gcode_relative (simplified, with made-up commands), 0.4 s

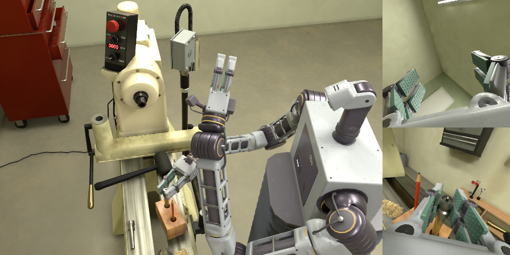R 578 3 176, 59 79 -17, 80 -60 -1, 25. L 399 -63 688, -15 -84 53, -5 54 84, 98. Camera 444 749 1232, 4 -72 -70, -100 -6 1

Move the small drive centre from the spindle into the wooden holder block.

T1 G91 G1 X0.7 Y0.0 Z-41.5 A0.0 B0.0 C0.0 S0.8
